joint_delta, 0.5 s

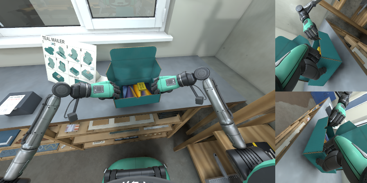R joints 22 31 -7 115 74 -83 -72, 468 -139 864, 37 17 -91, -9 98 15, 5, tips 15 34 123, 22 53 125, 4 55 125, -13 57 120, -27 55 109. L joints 15 31 -10 124 71 -71 -63, 447 91 871, 42 -26 -87, -1 96 -29, 5, tips 15 -34 124, 21 -54 123, 3 -53 126, -12 -56 121, -27 -55 109. Torso joints 212. Base. Head -4 40. Camera 150 -5 1257, 65 -5 -76, -6 -100 1

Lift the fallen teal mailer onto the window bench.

R494500504506504502498495t503524491i499490496m500494497r500496498l500500500 L497500500506498503502495t502478492i500505498m501510494r501505498l500500500 B558498498
